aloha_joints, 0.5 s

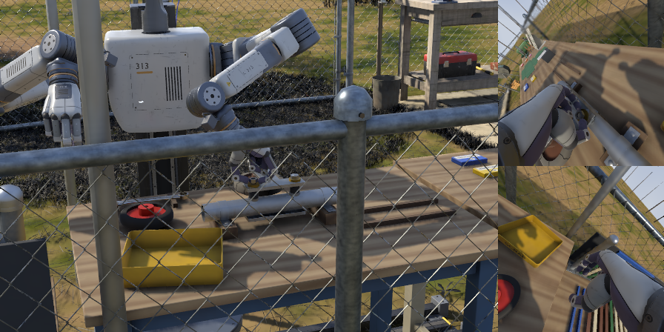R joints 81 44 -57 102 -121 95 -132, 604 -209 221, 0 0 -100, 100 -1 0, 48, tips 15 15 124, 24 78 125, 6 79 125, -10 40 66, -21 39 60. L joints 112 20 -122 89 88 -95 139, 587 176 102, 0 0 -100, -23 -97 0, 10, tips 17 -29 107, 18 -64 108, 7 -44 63, -10 -42 56, -22 -42 51. Torso joints 594. Base. Camera 2090 -86 651, -94 16 -31, 17 98 -2
[1.962, 0.346, -2.130, 1.551, 1.533, -1.665, 2.421, 0.10, 0.017, -0.029, 0.107, 0.018, -0.064, 0.108, 0.007, -0.044, 0.063, -0.010, -0.042, 0.056, -0.022, -0.042, 0.051, 1.422, 0.762, -0.993, 1.781, -2.112, 1.653, -2.304, 0.50, 0.015, 0.015, 0.124, 0.024, 0.078, 0.125, 0.006, 0.079, 0.125, -0.010, 0.040, 0.066, -0.021, 0.039, 0.060, 0.594, 0.000, 0.000, 0.000]

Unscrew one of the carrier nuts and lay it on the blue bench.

[2.057, 0.689, -2.190, 1.903, 1.145, -1.024, 1.488, 0.11, 0.017, -0.029, 0.106, 0.017, -0.065, 0.107, 0.007, -0.042, 0.070, -0.010, -0.040, 0.062, -0.022, -0.040, 0.055, 1.424, 0.761, -0.993, 1.779, -2.111, 1.654, -2.305, 0.51, 0.015, 0.015, 0.124, 0.024, 0.078, 0.125, 0.006, 0.079, 0.125, -0.010, 0.040, 0.067, -0.021, 0.039, 0.060, 0.594, 0.000, 0.000, 0.000]
